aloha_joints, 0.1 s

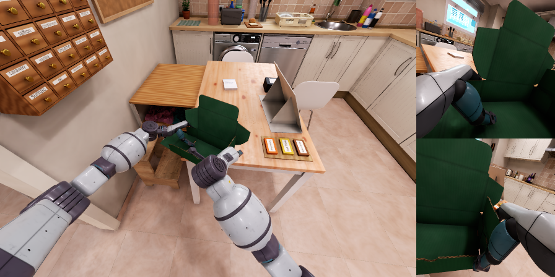R joints 35 10 -41 120 -34 -103 84, 606 -38 817, 33 7 -94, 62 -77 16, 100, tips 22 -3 154, 30 116 155, 6 118 155. L joints 60 34 -43 67 120 -49 -31, 789 117 771, -20 -78 -60, -87 42 -25, 65, tips 23 -13 154, 29 -94 155, 5 -105 154. Torso joints 467. Base. Head 4 48. Camera 199 6 1425, 67 5 -74, 7 -100 0
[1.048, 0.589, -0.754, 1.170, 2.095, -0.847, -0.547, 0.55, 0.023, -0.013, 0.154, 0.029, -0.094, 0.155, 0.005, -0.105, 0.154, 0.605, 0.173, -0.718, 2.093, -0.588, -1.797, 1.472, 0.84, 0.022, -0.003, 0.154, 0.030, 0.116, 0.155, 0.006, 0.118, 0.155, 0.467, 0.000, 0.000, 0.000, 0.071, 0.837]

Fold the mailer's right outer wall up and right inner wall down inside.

[1.034, 0.572, -0.738, 1.149, 2.104, -0.847, -0.602, 0.55, 0.006, -0.013, 0.151, 0.029, -0.093, 0.155, 0.005, -0.104, 0.154, 0.676, 0.160, -0.765, 2.040, -0.615, -1.884, 1.358, 0.79, 0.022, 0.001, 0.154, 0.030, 0.113, 0.155, 0.006, 0.117, 0.155, 0.466, 0.000, 0.000, 0.000, 0.073, 0.836]
